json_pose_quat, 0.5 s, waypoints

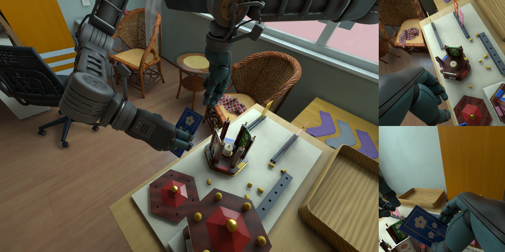R 529 -91 1099, -47 49 -74, 69 73 4, 44, tips 14 19 124, 23 77 125, 7 79 125, -10 39 61. L 450 -11 1150, 48 -35 -80, 64 -49 60, 18, tips 15 -30 125, 23 -63 125, 6 -63 125, -10 -40 66. Base. Camera 820 -97 1438, -68 7 -73, 3 100 7
{"right": {"position": [0.529, -0.091, 1.099], "rotation": [0.329, -0.337, -0.869, -0.152], "gripper": 0.044, "thumb": [0.014, 0.019, 0.124], "index": [0.023, 0.077, 0.125], "middle": [0.007, 0.079, 0.125], "ring": [-0.010, 0.039, 0.061]}, "left": {"position": [0.450, -0.011, 1.150], "rotation": [0.278, 0.850, 0.423, 0.146], "gripper": 0.018, "thumb": [0.015, -0.030, 0.125], "index": [0.023, -0.063, 0.125], "middle": [0.006, -0.063, 0.125], "ring": [-0.010, -0.040, 0.066]}, "base": [0.000, 0.000, 0.000]}

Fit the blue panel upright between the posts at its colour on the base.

{"right": {"gripper": 0.030, "thumb": [0.015, 0.030, 0.122], "index": [0.023, 0.074, 0.125], "middle": [0.006, 0.073, 0.124], "ring": [-0.010, 0.038, 0.061]}, "left": {"position": [0.466, -0.037, 1.158], "rotation": [0.324, 0.846, 0.393, 0.159], "thumb": [0.015, -0.030, 0.124]}}
